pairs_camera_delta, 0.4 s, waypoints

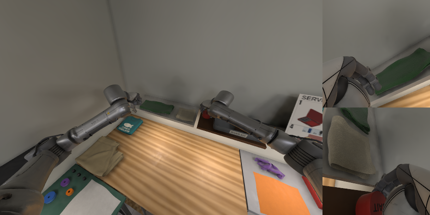R 328 45 771, 35 65 68, -47 -51 72, 49, tips 13 18 134, 26 84 136, 7 83 135, -11 46 60. L -154 -3 696, 6 65 76, -21 75 -62, 45, tips 14 -20 134, 25 -81 135, 6 -81 135, -11 -82 132. Base. Head 8 35. Camera 861, 0 -82 -58

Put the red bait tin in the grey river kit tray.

R: position x=+9 y=-22 z=-29 rotation rx=-0.1 ry=+0.0 rz=+0.0 grip=-15 thumb thumb_x=+0 thumb_y=+18 thumb_z=-3 index index_x=-1 index_y=-10 index_z=-1 middle middle_x=+0 middle_y=-8 middle_z=-2 ring ring_x=+0 ring_y=+0 ring_z=+0 | L: position x=+0 y=+0 z=+0 grip=-1 thumb thumb_x=+0 thumb_y=+0 thumb_z=+0 index index_x=+0 index_y=+0 index_z=+0 middle middle_x=+0 middle_y=-1 middle_z=+0 | head pan=-0.1 tilt=+0.1
